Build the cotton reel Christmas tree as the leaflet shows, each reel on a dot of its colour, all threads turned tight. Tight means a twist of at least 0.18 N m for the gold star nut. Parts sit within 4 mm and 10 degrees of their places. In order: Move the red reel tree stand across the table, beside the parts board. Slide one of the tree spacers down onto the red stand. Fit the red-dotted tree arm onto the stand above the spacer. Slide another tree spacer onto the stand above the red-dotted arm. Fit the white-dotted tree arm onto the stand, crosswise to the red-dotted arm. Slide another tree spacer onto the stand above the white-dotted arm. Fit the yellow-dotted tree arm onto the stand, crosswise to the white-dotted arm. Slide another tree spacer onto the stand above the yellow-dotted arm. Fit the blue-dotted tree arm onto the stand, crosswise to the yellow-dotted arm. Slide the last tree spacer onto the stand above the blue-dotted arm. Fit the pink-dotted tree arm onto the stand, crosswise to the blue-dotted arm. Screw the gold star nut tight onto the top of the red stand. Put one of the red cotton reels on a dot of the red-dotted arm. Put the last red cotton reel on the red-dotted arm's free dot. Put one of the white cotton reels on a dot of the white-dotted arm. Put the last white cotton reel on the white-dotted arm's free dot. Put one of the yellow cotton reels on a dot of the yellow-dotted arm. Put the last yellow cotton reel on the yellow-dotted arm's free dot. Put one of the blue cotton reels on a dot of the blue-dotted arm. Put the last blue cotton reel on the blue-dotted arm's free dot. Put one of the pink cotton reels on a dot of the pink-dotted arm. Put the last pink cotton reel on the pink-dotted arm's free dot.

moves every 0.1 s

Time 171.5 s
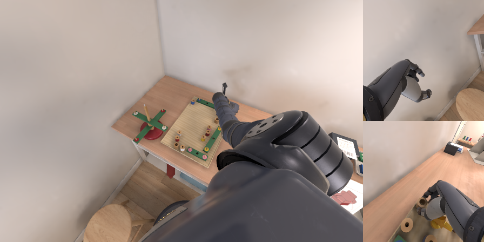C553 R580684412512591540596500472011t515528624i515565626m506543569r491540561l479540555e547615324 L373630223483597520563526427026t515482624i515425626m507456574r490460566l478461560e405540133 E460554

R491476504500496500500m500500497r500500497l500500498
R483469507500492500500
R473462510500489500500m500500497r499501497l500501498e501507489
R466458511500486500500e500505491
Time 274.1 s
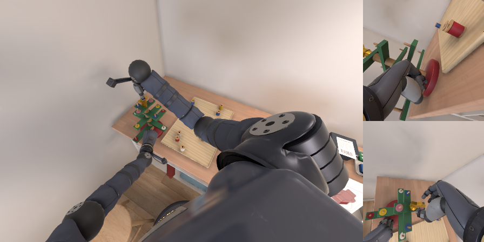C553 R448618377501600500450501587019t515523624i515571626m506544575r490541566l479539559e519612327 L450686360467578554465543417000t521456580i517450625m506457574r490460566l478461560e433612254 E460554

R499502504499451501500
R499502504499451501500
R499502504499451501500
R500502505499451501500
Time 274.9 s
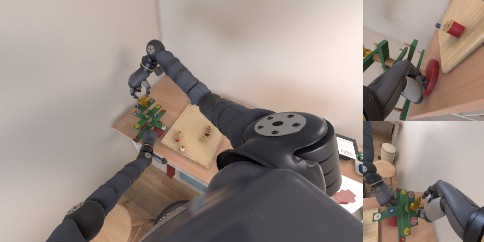C553 R448618377501600500410501456019t515523624i515571626m506544575r490541566l479539559e524597342 L450686360468578554465543417000t521456580i517450625m506457574r490460566l478461560e434612254 E460554

R499502504500451501500
R499503503499451501500
R499505504499457500500
R500509504500466500500
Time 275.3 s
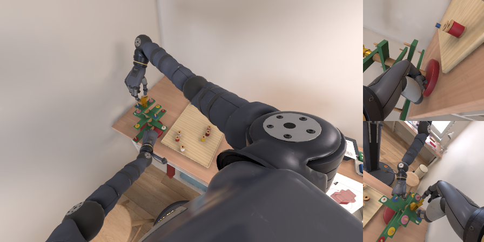C553 R448618377500600500453500412019t515523624i515571626m506544575r490541566l479539559e509581347 L450686360468578554465543417000t521456580i517450625m506457574r490460566l478461560e434612254 E460554

R500511504500479500500
R500511504
R501508504500510500500
R501505503500525500500
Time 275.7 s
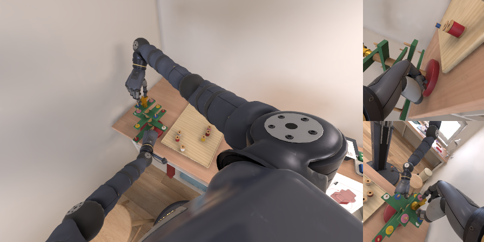C553 R448622377500600500459500409020t515523624i515571626m506544575r490541566l479539559e506579346 L450686360468578554465543417000t521456580i517450625m506457574r490460566l478461560e434612254 E460554

R501503503500539500500
R500503503500548500500t502501500
R499503503500552500500
R498503504500553500500t508502501i498499500
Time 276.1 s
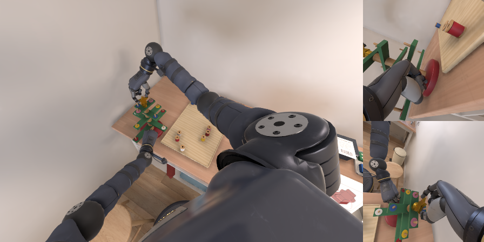C553 R448621376501600500410501456019t500522622i519570626m506544575r490541566l479539559e522595343 L450686360467578554465543417000t521456580i517449625m506457574r490460566l478461560e433612254 E460554

R498503506500554500500t516502502
R497504509500555501500t523501503i495501499 L501508503
R497506511500555501500t519501502i494502499 L502509504i500494501
R498506513500555500500t501500500e498521479 L499512503i500494501
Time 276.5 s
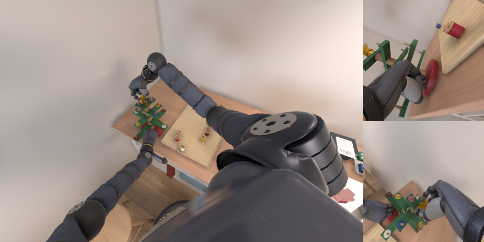C553 R447621375501600499406501533014t521524625i518562623m506544575r490541566l479539559e531607337 L450685361468577555465544417000t521456580i516445626m506457574r490460566l478461560e434612255 E460554

R499506515501554500500t496500499i495509501 Li500495501
R501506516501552500500i494513502 L499512503
R503506516500544499500t497499500i492517503 Li500499500
R505506515500533499500i492520503 L503512503
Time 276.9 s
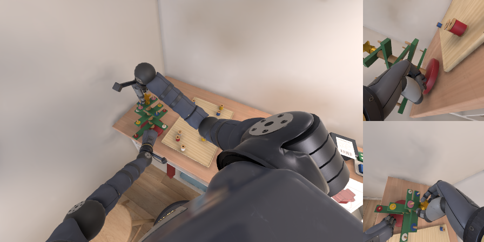C553 R446621376499600500448500585012t516523624i516557622m506544575r490541566l479539559e525613329 L450685361467577555465544417000t521456580i516443627m506457574r490460566l478461560e435612256 E460554

R507506515500518499500i492524503 L504512503i501502499
R507506515500507498500i492527504 L503512503i501502499
Ri492530503 L503511503i501503499
Ri492532503 Li501503499
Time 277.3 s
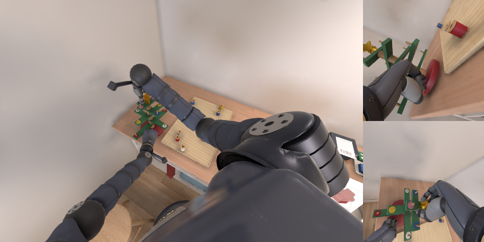C553 R446620376499600500456500590014t515523625i516559623m506544575r490541566l479539559e522613328 L450685361467577555465544417000t521456580i516444627m506457574r490460566l478461560e434612256 E460554

Ri492533502 Li501504499
R504508513i492535501 L501512501i501502499
Ri492536500
Ri492535499 Li501503499
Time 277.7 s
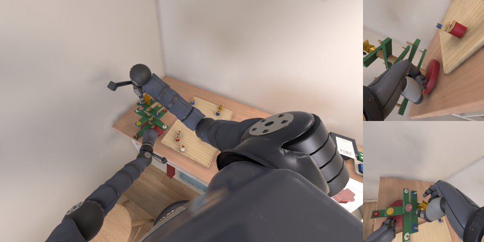C553 R447621377500600501457500590029t515523625i512589626m506544575r490541566l479539559e522613327 L450686360468578554465543417000t521456580i516447626m506457574r490460566l478461560e434612254 E460554

Ri496514499 L501510503i501504499
Ri502483501 L500505500i501502499
R498502503500502500500i504475501 L499508497
R498505508500506499500i503480500
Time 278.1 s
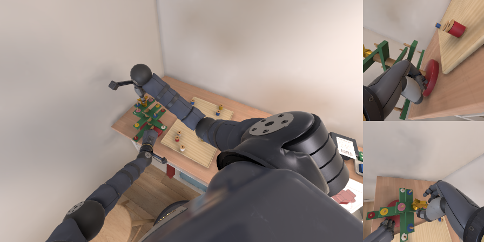C553 R447622378500600500459500591022t515523625i514577626m506544575r491541566l479539559e521613326 L450686360468578554465543417000t521456580i517450625m506457574r490460566l478461560e434612254 E460554

R500505509500508499500
R501503505500508499500i501496500 L499508499
R500501502500505500500i500498500 L499509498
L499509498
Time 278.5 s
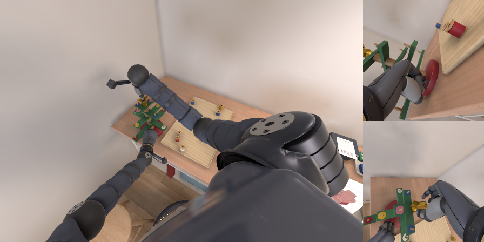C553 R447623379501600500468500595019t515523625i515571626m506544575r490541566l479539559e519612326 L450686360468578554465543417000t521456580i517450625m506457574r490460566l478461560e434612254 E460554

R500502502
L499509499
Li500500499
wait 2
R499502503
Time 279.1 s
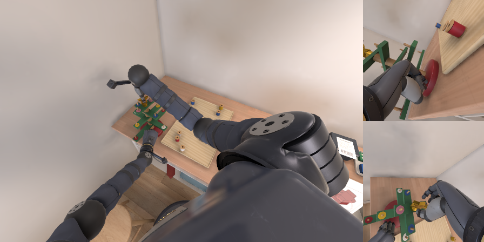C553 R448623379501600500468500595019t515523625i515571626m506544575r490541566l479539559e519613326 L450686360468578554465543417000t521456580i517450625m506457574r490460566l478461560e434611254 E460554

R499503505
R499504505 Li500499500
R499503504
hold
hold
